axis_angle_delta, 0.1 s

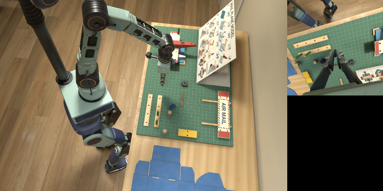R 384 -100 999, -1 -1 -100, 56 83 -1, 11. Base. Camera -35 -756 2176, 21 45 -87, 90 -44 -1

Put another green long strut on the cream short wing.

position: 3.5 4.7 1.8; rotation: 0.93 -0.35 0.06 0.5; gripper: 0.7
base: 0.0 0.0 0.0
